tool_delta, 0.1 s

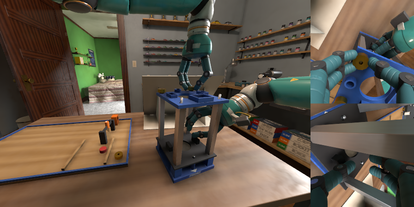R 128 188 307, -81 58 4, -58 -81 3, 21, tips 0 -20 145, 12 19 146, -12 19 146. L 126 47 355, 0 100 1, 63 0 -78, 16, tips 0 17 144, 12 -16 146, -12 -16 146. Base. Head 19 17. Camera 286, 0 30 96, 100 0 0

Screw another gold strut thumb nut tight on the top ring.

R500497502500500500509t500492501i500500500m500500500 L499499500500500560485t500484493i500511496m500512495 B500500500
